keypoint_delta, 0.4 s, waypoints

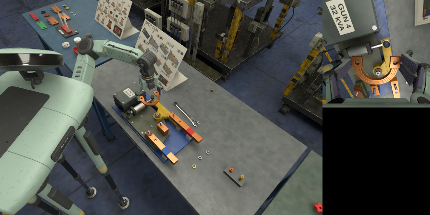R -65 867 764, 0 100 0, 90 0 44, 114. Base. Camera 1005, 0 79 62, 100 0 0

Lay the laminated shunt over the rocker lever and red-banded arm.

R582509400526500482477500516 B500500500
